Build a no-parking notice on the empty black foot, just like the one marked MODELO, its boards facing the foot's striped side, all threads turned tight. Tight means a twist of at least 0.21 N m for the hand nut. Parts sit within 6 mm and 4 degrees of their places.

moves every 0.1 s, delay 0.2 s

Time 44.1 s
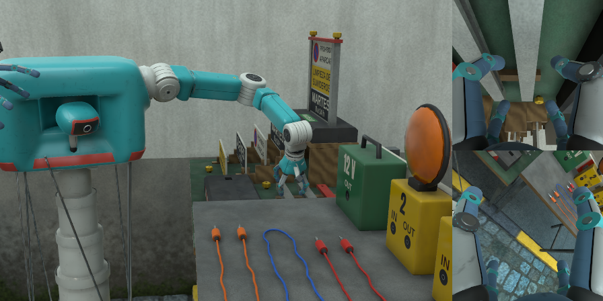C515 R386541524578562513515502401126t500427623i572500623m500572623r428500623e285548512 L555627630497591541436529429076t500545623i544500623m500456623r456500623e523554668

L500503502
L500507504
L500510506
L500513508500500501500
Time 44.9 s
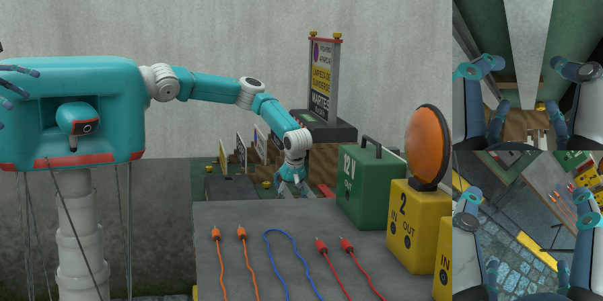C515 R386541524578562513515502401126t500427623i572500623m500572623r428500623e285548512 L555635633496591541435529429072t500543623i543500623m500457623r457500623e522557669

L499507503t500493499i490500499m500510499r510500499
L500504503t500497500i497500500m500503500r503500500
L500502502t500495500i495500500m500505500r505500500
Lt500496500i496500500m500504500r504500500
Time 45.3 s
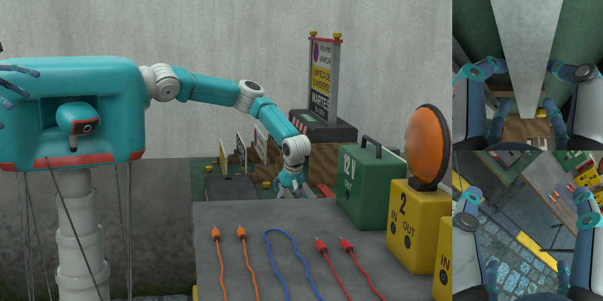C515 R385541524578562513515502401126t500427623i572500623m500572623r428500623e285548512 L555640636496591541436529429058t500536623i535500623m500465623r465500623e521561670

Lt500495500
Lt500495500i495500500m500505500r504500500
Lt500495500i496500500m500505500r504500500
Lt500495500i496500500r504500500
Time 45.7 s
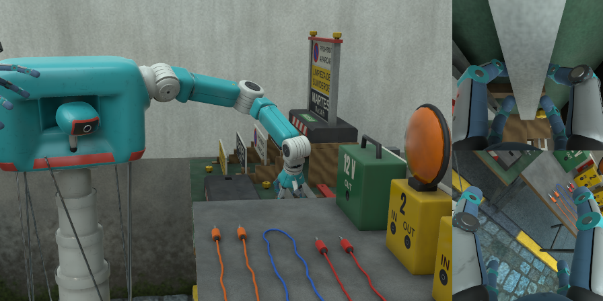C515 R385541524578562513515502401126t500427623i572500623m500572623r428500623e285548512 L555640636496591541436529429051t500532623i532500623m500468623r468500623e521561670

Lt500495500i495500500m500505500r504500500
L500498501t500501500i501500500m500499500r501500500
L500497501t500489496i484500494m500516494r515500495
Lt500478489i469500484m500531484r530500485
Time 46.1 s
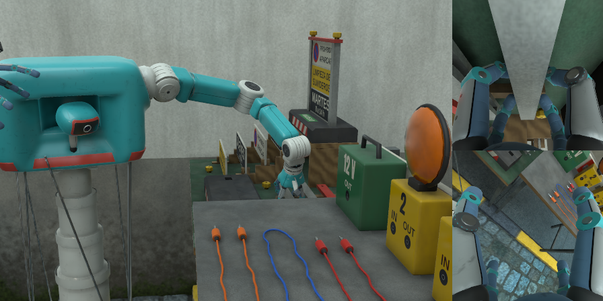C515 R385541524578562513515502401126t500427623i572500623m500572623r428500623e285548512 L555640636496591541435529429044t500528624i529500623m500471623r471500623e521561670

Lt500471484i462500476m500539476r537500477
Lm500537477
Li464500478
L500497500t500475486
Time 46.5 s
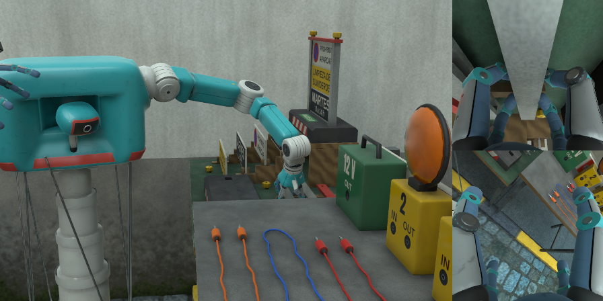C515 R386541524577562513515502401126t500427623i572500623m500572623r428500623e285548512 L555640636496591541435529429038t500525622i527500622m500474622r475500622e521561670

L500494500r534500479
L499488500499501500500
L499481500499503501500
L498471500499508504500
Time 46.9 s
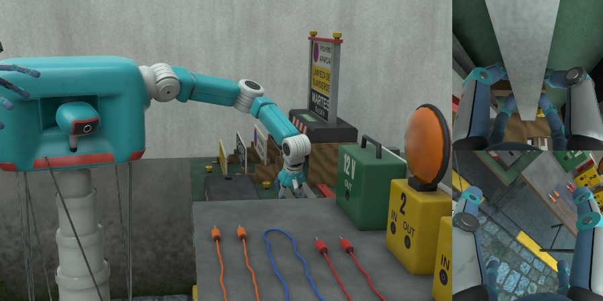C515 R386541524577562513515502401126t500427623i572500623m500572623r428500623e285548512 L555638636496591540435528429038t500525622i527500622m500474622r475500622e521559670

L496461499499514507500
L492453497497519511500
L488449496495524517500
L485451493493527521500
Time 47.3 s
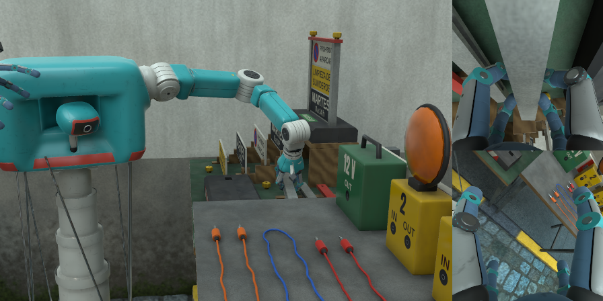C515 R386541524577562513515502401126t500427623i572500623m500572623r428500623e285548512 L553623635494592539420520443038t500525622i527500622m500474622r475500622e521548673

L483455489491528524500
L481459486488527527500
L480463483486526528500e502489496
L479469480483524527500e505488491
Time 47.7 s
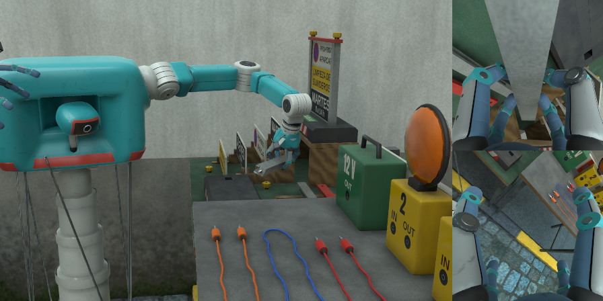C515 R386541524577562513515502401126t500427623i572500623m500572623r428500623e285548512 L545603631477592532403483480038t500525622i527500622m500474622r475500622e520543675

L479474478482521526500e505488490
L478478476480519526500e506491488
L478482473479517525500e507494486
L477486471478515524500e508492483
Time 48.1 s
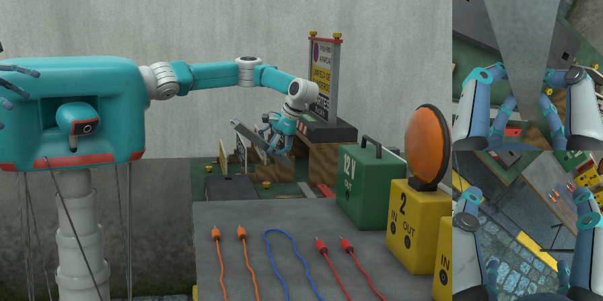C515 R386542524577562513515502401126t500427623i572500623m500572623r428500623e285548512 L536593622454586522415451516038t500525622i527500622m500474622r475500622e521539672

L477490469477512524500e508493482
L476496466477508523500e508499482
L477503464478504522500
L479508467482500521500e507526487
